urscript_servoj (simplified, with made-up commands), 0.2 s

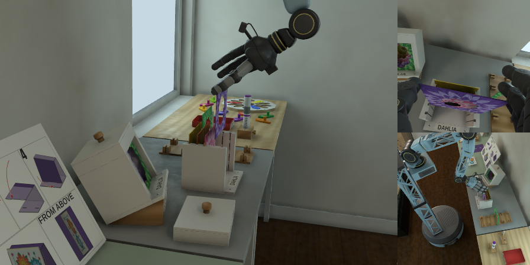R joints 36 63 -3 138 -15 -74 76, 524 -297 317, 74 -29 -60, -26 -95 14, 130, tips 0 -83 177, 30 72 180, 0 70 180, -30 88 176. Torso joints 854. Camera 766 1013 533, -13 -95 -27, -99 13 4
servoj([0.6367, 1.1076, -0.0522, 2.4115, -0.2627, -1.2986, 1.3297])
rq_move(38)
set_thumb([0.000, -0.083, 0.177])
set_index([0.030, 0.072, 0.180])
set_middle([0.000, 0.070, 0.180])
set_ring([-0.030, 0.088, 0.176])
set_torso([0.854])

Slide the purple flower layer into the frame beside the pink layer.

servoj([0.6257, 1.1164, -0.0394, 2.4068, -0.2450, -1.3018, 1.3253])
rq_move(63)
set_thumb([0.000, -0.070, 0.180])
set_ring([-0.030, 0.068, 0.181])
